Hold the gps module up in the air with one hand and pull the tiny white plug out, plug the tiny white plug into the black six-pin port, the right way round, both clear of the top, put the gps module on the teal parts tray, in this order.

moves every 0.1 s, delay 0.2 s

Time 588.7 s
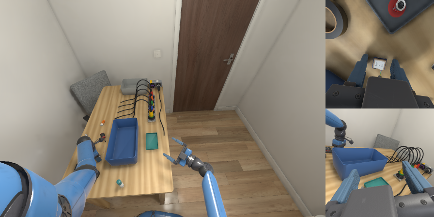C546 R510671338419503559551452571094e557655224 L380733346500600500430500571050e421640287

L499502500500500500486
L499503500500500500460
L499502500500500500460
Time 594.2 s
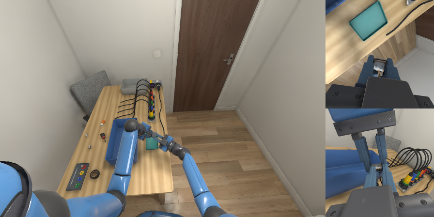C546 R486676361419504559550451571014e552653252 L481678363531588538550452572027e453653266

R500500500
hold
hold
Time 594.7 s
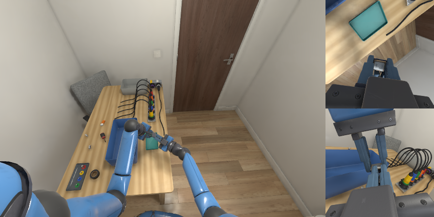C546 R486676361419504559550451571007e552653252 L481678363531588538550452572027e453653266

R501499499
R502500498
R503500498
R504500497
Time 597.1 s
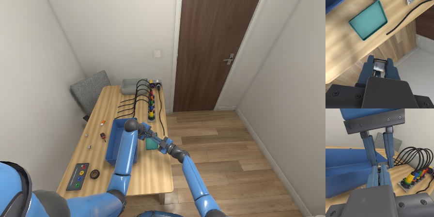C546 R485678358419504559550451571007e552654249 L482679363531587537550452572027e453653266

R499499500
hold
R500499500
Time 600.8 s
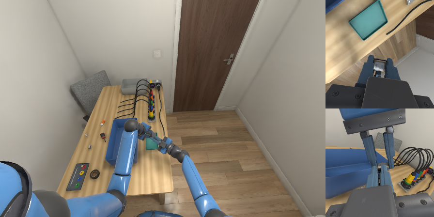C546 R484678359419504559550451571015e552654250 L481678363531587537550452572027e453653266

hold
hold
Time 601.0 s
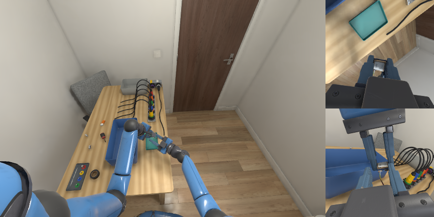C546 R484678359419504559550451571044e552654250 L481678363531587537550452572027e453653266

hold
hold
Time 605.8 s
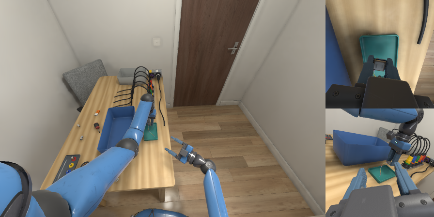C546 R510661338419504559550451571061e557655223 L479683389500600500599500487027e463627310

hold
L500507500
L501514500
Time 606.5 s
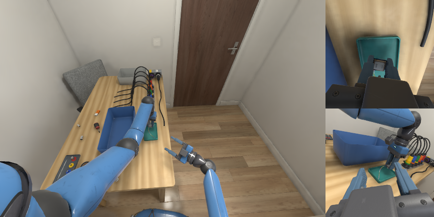C546 R510662338419504559550451571061e557655223 L479689389500600500599500487027e463627311

L499514500
L499512500
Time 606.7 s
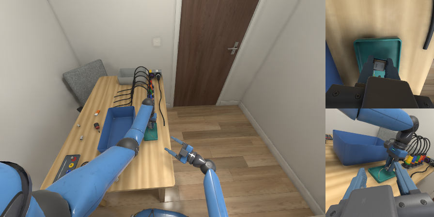C546 R510662338419504559550451571061e557655223 L479693389500600500599500487027e463626311

L500508500
L500505500
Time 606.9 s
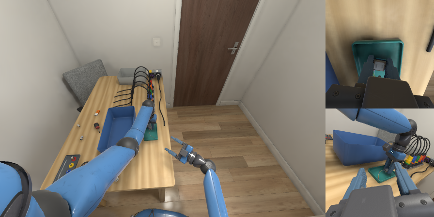C546 R510662338419504559550451571061e557655223 L479696389500600500599500487027e463626311

hold
L500501500
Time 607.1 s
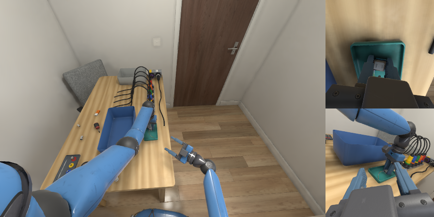C546 R510662338419504559550451571061e557655223 L479698389500600500599500487027e463626312

hold
hold
L500501499500500500519
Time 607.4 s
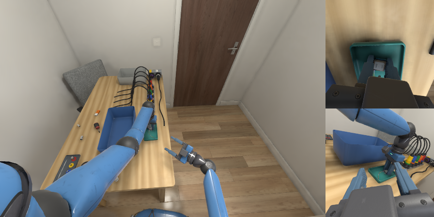C546 R510662338419504559550451571061e557655223 L479698389500600500599500487027e463625312

hold
hold
L500500500
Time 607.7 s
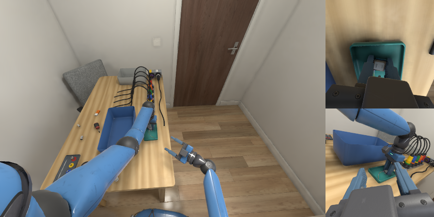C546 R510662338419504559550451571061e557655223 L479698389500600500599500487027e464626312

hold
hold
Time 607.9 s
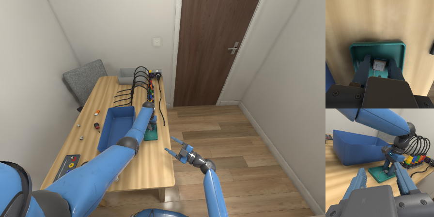C546 R510662338419504559550451571061e557655223 L479698389500600500599500487046e463626312

L500497500
L500491500
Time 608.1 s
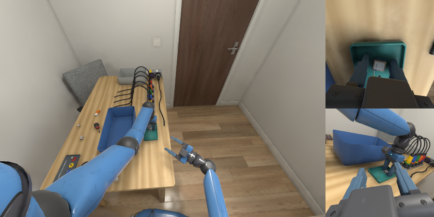C546 R510662338419504559550451571061e557655223 L479698389500600500599500487046e464626312

L500482499
L500471499
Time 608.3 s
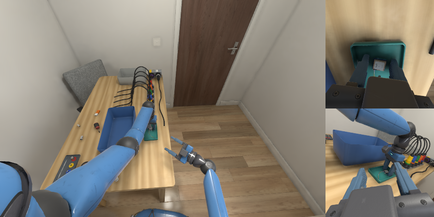C546 R510662338419504559550451571061e557655223 L479697389500600500599500487046e463626312

L500465500
L500462500
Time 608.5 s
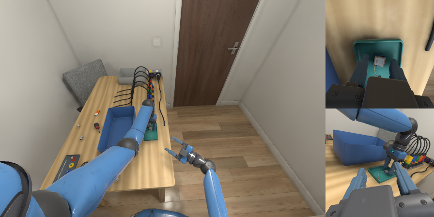C546 R510662338419504559550451571061e557655223 L479693389500600500599500487046e463626311

L500468500
L500478500
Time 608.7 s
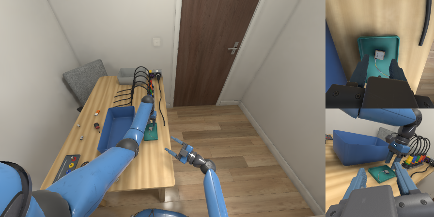C546 R510662338419504559550451571061e557655223 L479684389500600500599500487046e463627310

L500488500
hold
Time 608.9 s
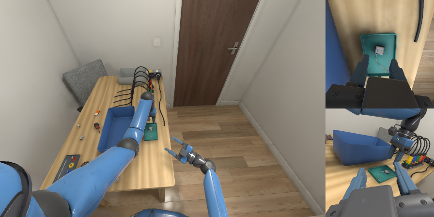C546 R510662338419504559550451571061e557655223 L479678389500600500599500487046e463627311

L500499500
hold
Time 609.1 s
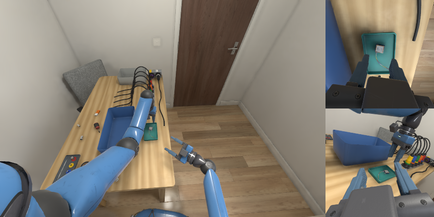C546 R510662338419504559550451571061e557655223 L479676389500600500599500487046e463627311

hold
hold
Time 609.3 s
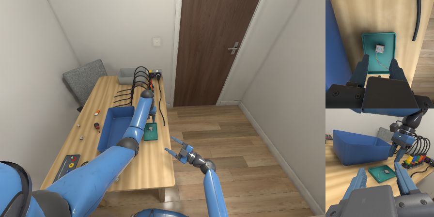C546 R510662338419504559550451571061e557655223 L479676389500600500599500487046e463626311

hold
hold
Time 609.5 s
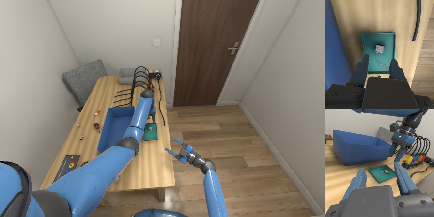C546 R510662338419504559550451571061e557655223 L479676389500600500599500487046e463626311

hold
hold
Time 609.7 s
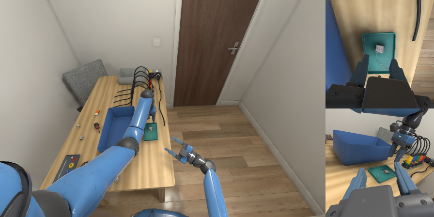C546 R510662338419504559550451571061e557655223 L479676389500600500599500487046e463626311

hold
hold
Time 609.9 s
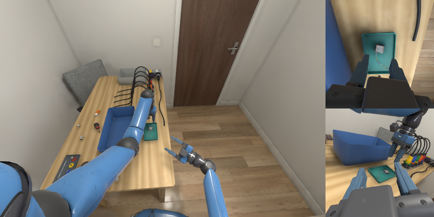C546 R510662338419504559550451571061e557655223 L479676389500600500599500487046e463626311

done
